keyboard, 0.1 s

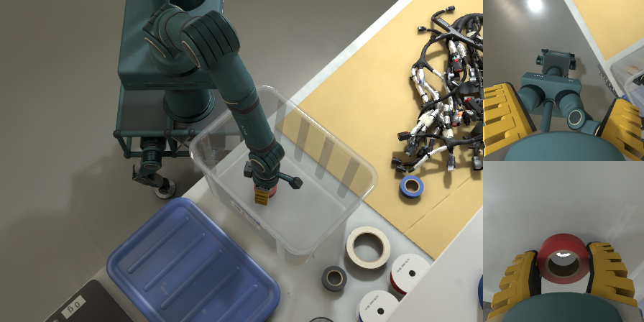R 29 1346 568, 0 100 0, -26 0 -96, 55. L 114 834 1051, 0 100 0, 0 0 -100, 87. Camera 1364, -2 90 43, 100 3 0

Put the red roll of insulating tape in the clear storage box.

R> z17
